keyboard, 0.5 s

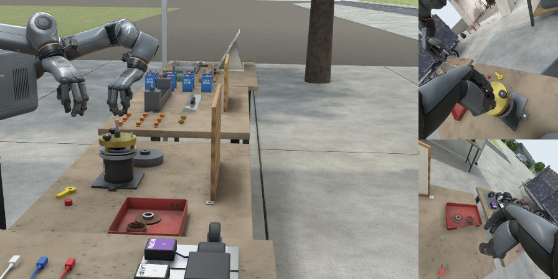R -346 298 1352, 1 100 0, 69 0 -73, 33, tips 17 22 123, 26 71 124, 6 71 124, -13 40 67. L -274 370 1662, 0 100 0, 57 0 82, 16, tips 17 -30 123, 25 -63 124, 6 -62 124, -14 -43 56. Base. Camera 591, 0 27 96, 100 -1 0

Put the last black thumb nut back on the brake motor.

R> x1 L> d29 r9 s37 q19 x15
